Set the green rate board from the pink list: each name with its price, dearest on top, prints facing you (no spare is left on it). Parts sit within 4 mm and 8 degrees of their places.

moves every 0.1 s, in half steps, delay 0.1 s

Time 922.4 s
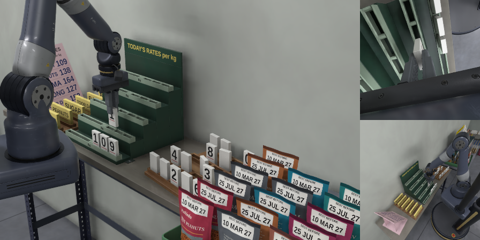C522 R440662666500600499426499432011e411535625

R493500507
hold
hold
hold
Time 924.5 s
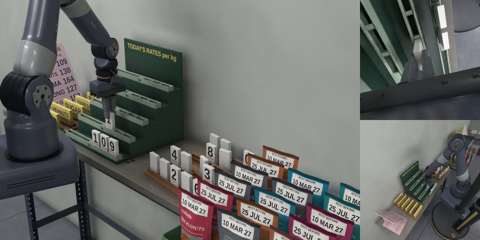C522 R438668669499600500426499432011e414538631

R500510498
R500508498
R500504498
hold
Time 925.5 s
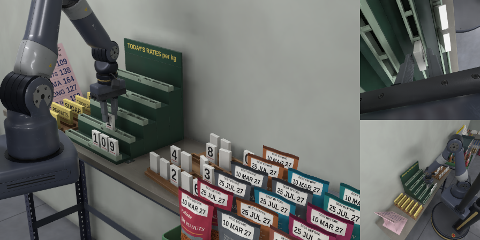C522 R438670669499600500426499432027e415539633

R500480498
R507470489
R524470471
R542478451
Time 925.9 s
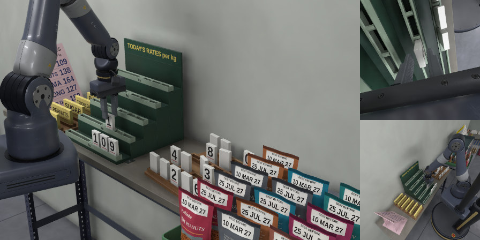C522 R439666668499600500426499432027e413537627

R557488430
R563500417
R563510413500504498500
R559518413500508498500
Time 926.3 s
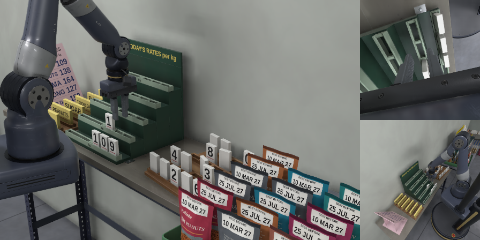C522 R451664653499600500426499433027e418536620

R557524412498510500500
R557526410498510498500
R555524412498510498500
R555520410498508498500
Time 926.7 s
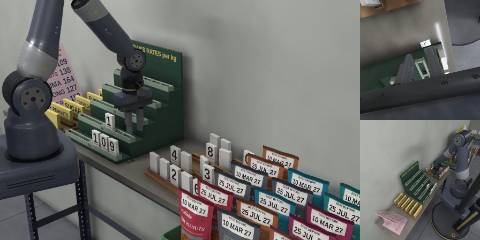C522 R462668637499600500422500437027e425537616

R557516412500506498500
R550512423
R535510442
R522506466498500500500
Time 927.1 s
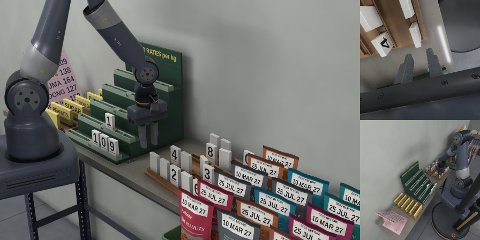C522 R474672619500600501419500441027e434540609

R510504485
hold
hold
hold
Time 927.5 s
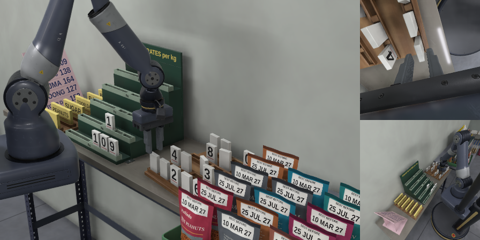C522 R477673614500600501419500441027e436541607

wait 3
R498498500
hold
hold
R500500500
hold
R500510502
R500522502
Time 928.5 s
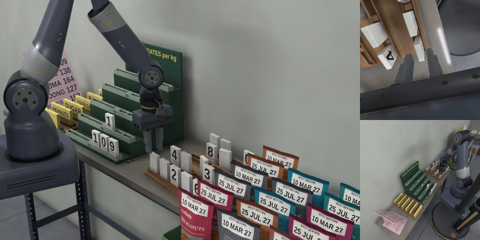C522 R477673615500600500419500441027e437541607

R500528502
R500528500
R500522500
R500514498498502498473
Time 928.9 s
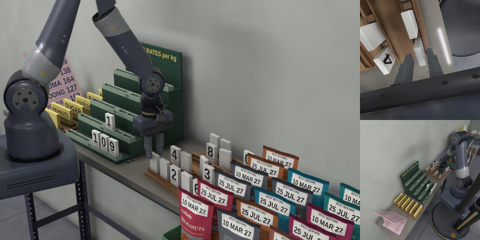C522 R477679615500600500419500441027e442544608

R500508498
R498502500500500500500
hold
R500498500
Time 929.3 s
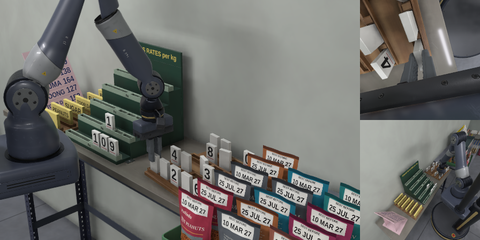C522 R477681615500600500419500441011e443545609

R500484500
R500464500
R498440500
R498420500
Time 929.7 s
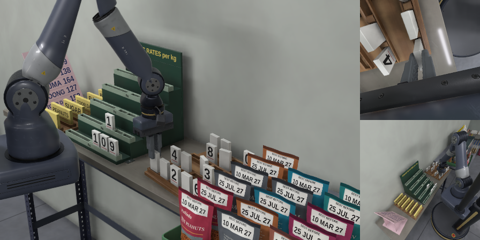C522 R477676615500600500419500441011e436541608

R498424502500492500500
R495438505500482500500
R485454520500458500500
R475464537500432500500
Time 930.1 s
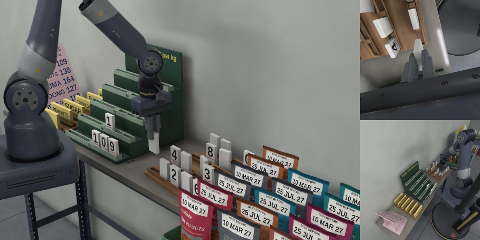C522 R476662616500600500423500436011e426536606

R470476547500418502500
R470484549500410502500
R472492545500408500500
R473498543500408500500
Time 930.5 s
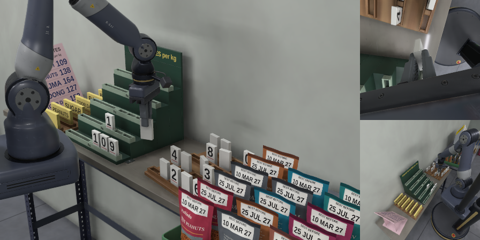C522 R470656626500600500479500402011e417533608

R473502541500408500500
R473504539500408500500
R473506537500408500500
R473508537500408500500
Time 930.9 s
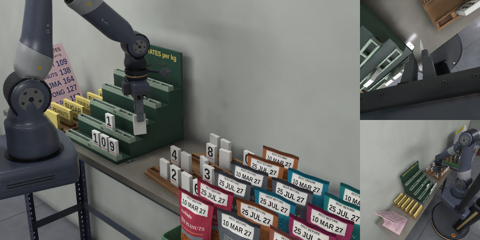C522 R464656635500600499546499411011e415533611

R473510537500408500500
R473510537500408500500
R473510537500408502500
R473512537500408502500
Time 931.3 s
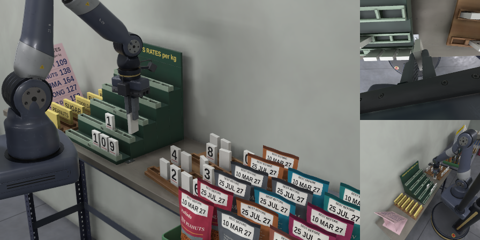C522 R459658642500600499589499454011e415533613

R471512541500406500500
R469510542502408500500
R466508546502412500500
R466508550500418500500
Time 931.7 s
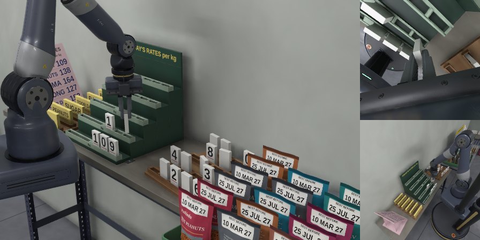C522 R452661652500600499596500529011e414535619

R471508543500434500500
R478506530500456500500
R488504517502478500500
hold
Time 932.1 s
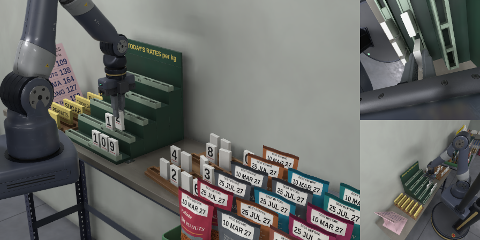C522 R446663660500600499576501565011e414535623

hold
R500498498500500500500
hold
R500500498
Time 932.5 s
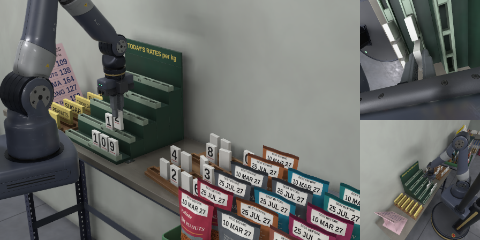C522 R446663661500600500574500568011e414536623

R500504498500500502500
R500508498
R500510498
R500510496
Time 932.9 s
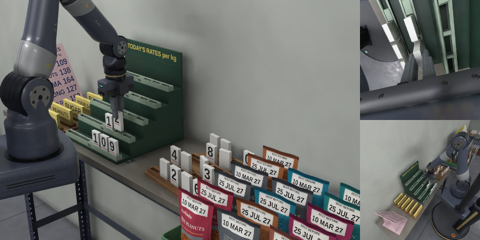C522 R446664661499600499574501568011e415536624

R500510496
R498508498
R498508500
R500508500
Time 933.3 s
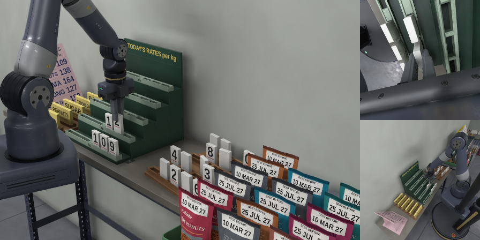C522 R445666661499600499574501568011e416537626

R500510498
R500510498
R500510498
R500508498
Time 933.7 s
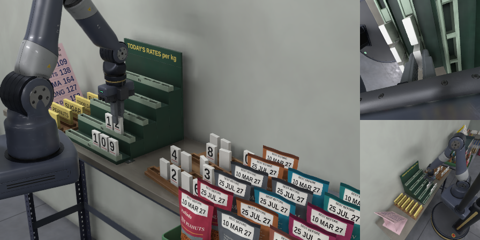C522 R446669661499600499574501568011e418538628

hold
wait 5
R500498496
hold
hold
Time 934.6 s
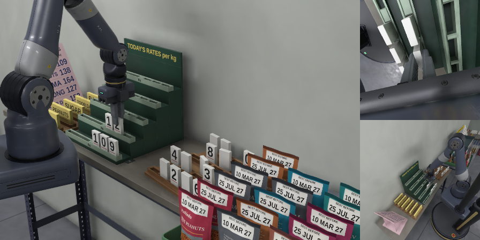C522 R446669661499600500574501568011e418538628

R500500498498500500516
hold
hold
R500498498
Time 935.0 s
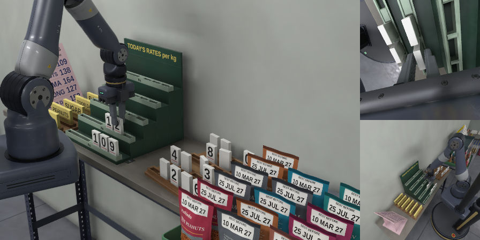C522 R446670660499600499574502568024e418538628

R500492498
R502478498
R509466491
R527462475
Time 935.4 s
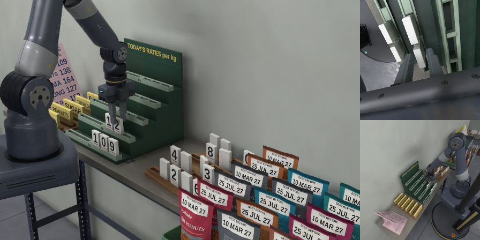C522 R446667660499600499574501568027e417537627

R551466464
R572476454500502500500
R589490450500504500500
R598502456500504498500
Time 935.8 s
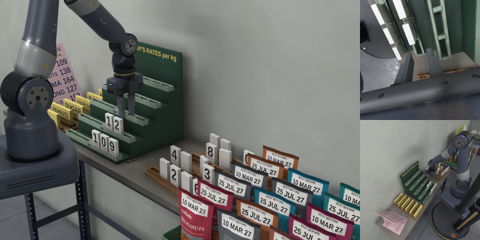C522 R458660652499600500574501567027e420536619

R599510466498504498500
R600518474498506498500
R603522478500506498500
R603522482500506498500
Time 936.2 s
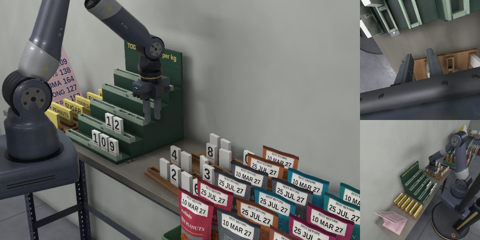C522 R477662646499600499576501564027e429540620

R603522484500506498500
R602524486500506498500
R603522484500506498500
R603518482
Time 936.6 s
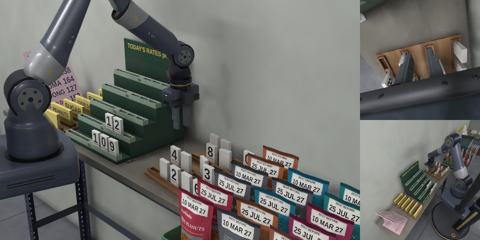C522 R502668643499600500580501561027e449551621

R599514480498504498500
R595512477
R583508478
R561506481
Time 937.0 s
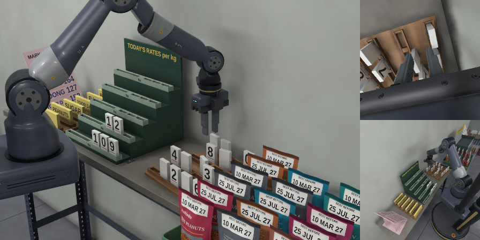C522 R522671639500600499581501559027e458560620

R538504489
R515502494
hold
hold
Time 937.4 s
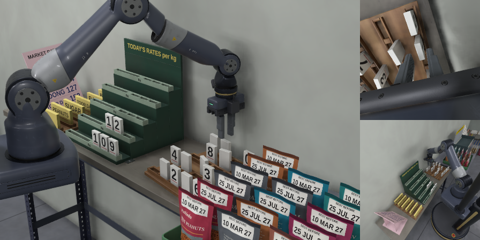C522 R531672637500600499581501559027e464566619

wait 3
R498498500
hold
R498498500
hold
R498498500
hold
R498508498502500500500
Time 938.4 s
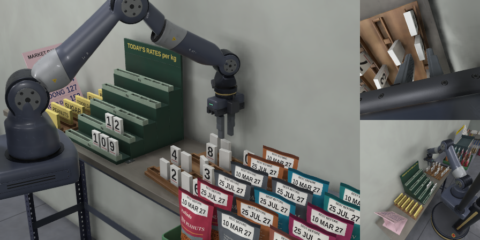C522 R531672637500600499581500559027e463566619

R498522498
R498530498502500500500
R498530500
R498524500
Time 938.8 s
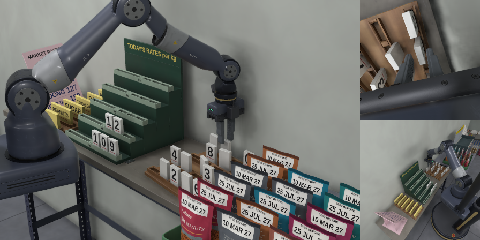C522 R531677637500600500581500559027e465568619

R498514500500500500473
R498506498
hold
hold
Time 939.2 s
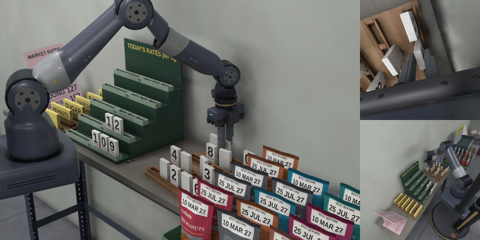C522 R531681637500600500581500559012e466570619

R498498500
hold
hold
R498484500
R498464500
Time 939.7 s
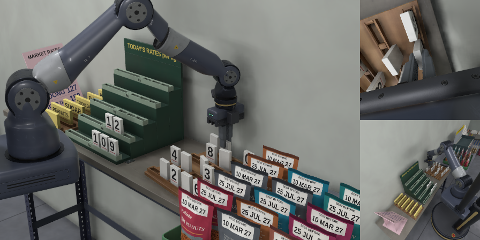C522 R531680637500600500581500559011e466570619

R498438498
R498418498
R494416499500508500500
R487426504500518500500
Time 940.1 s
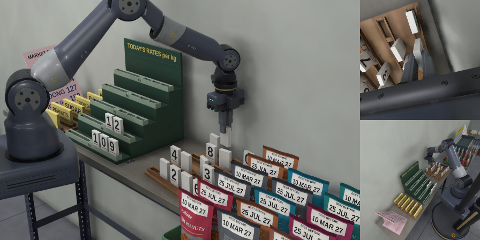C522 R530664637500600500582500557011e460562618

R466436514500536500500
R439442525502554502500
R419450532502572502500
R411460537500584502500
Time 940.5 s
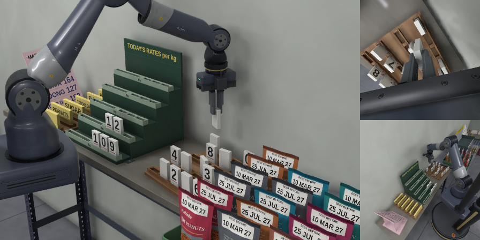C522 R519652642500600501598500522011e449551618

R411472535500588502500
R412480531500590502500
R414486528502592502500
R416490526502592502500
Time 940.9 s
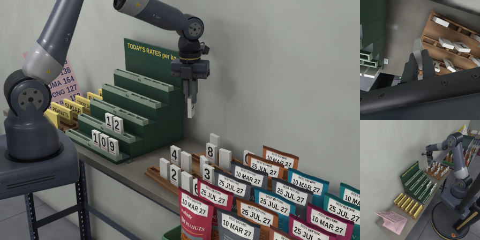C522 R500647649500600500590500457011e436543619

R416494524502594502500
R417500522500594502500
R419506520500592502500
R416512524500592502500
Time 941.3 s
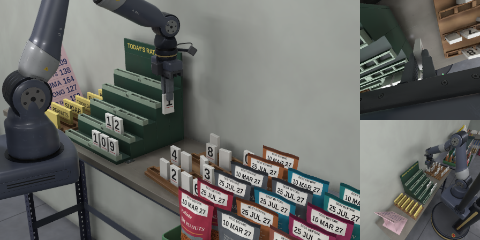C522 R484647653500600500549500413011e427539619

R419512534502594500500
R422512545502592500500
R421510555500592502500
R422506563500588502500
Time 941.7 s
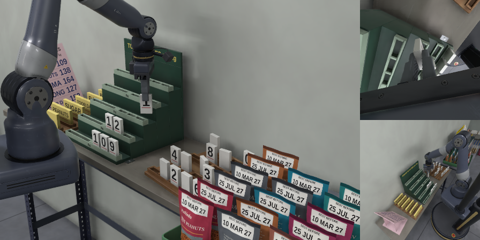C522 R465650663500600499474499403011e417536621

R425504565502580502500
R430504564502568502500
R446504550502548502500
R463502536502530500500
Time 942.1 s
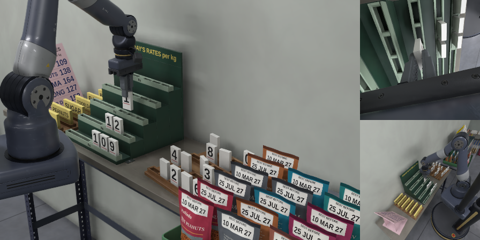C522 R451651675500600499434499425011e414536625

R482502518502516500500
R495500505500506500500
hold
hold
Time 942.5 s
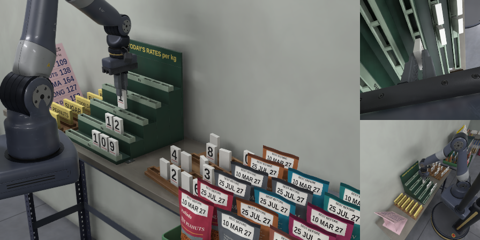C522 R448651679500600500426500433011e412536627

hold
hold
hold
R500500496
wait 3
R502500498
R502504498
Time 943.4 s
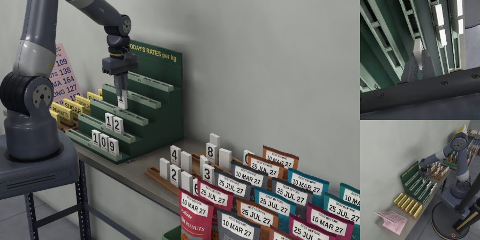C522 R448652679500600500426500432011e413536627

R500508500
R500510500
R500510498
R500510498
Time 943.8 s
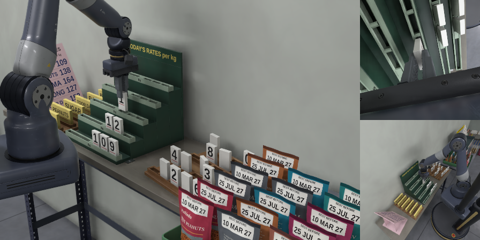C522 R448654679500600500426500432011e414537628

R500510498
R500510498
R500510498
R500512498
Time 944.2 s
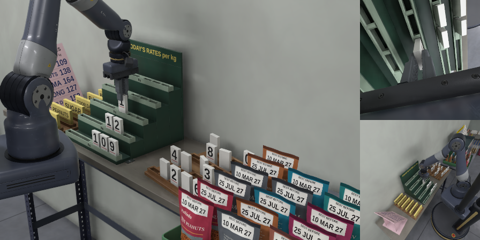C522 R448656679500600500426500432011e415538630

R500510498
R500510498
R500508498
hold
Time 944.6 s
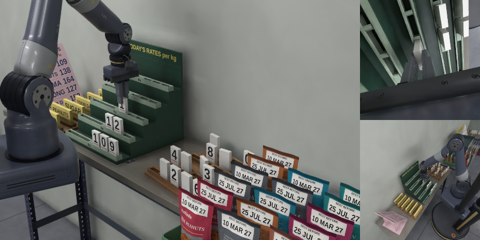C522 R448658679500600500426500432011e415538631

hold
R498500498500500500516
hold
hold
hold
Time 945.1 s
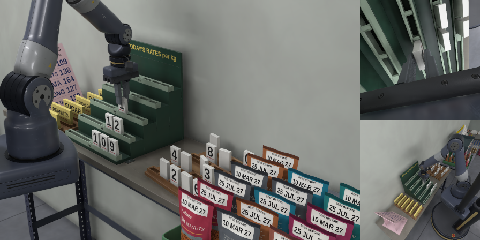C522 R448659679500600500426499432026e415538631

R502494498
R502480496
R510470487
R530472465
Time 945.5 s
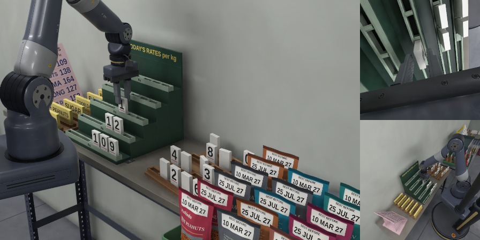C522 R449656678500600500426500432027e414537629

R549480442
R564488423500502500500
R571498414
R573508410500504500500
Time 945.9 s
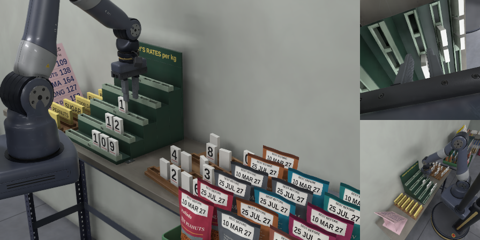C522 R460652666499600500426500433027e417536621

R572514408
R570520408498504500500
R568524410498504498500
R568528410498504498500
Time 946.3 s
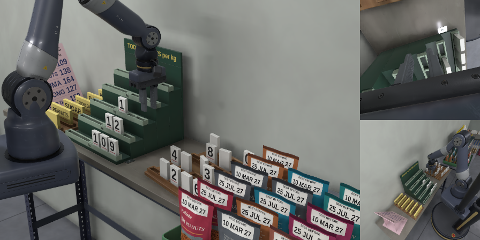C522 R475656647499600500424499435027e426537616

R566528409498504498500
R568530410500504498500
R566532409500504500500
R566532409498504500500
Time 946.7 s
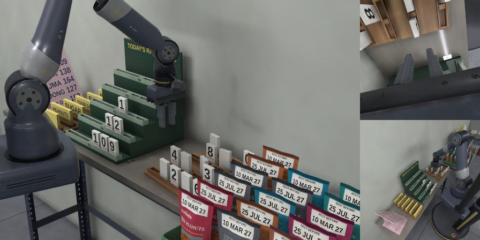C522 R490662627499600501422500437027e437542611

R563530411498504498500
R563530411498504498500
R563528411
R563522413
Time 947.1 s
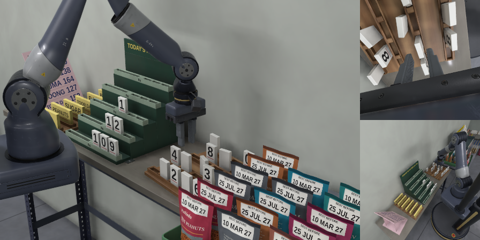C522 R504669608499600500420500440027e449549603

R556518422500502500500
R541514443
R527508463
R510502485
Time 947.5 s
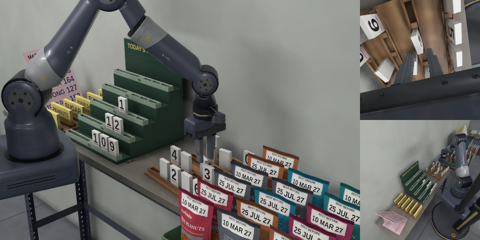C522 R515673594499600501420499441027e456555596

R502500496498500498500
hold
hold
hold
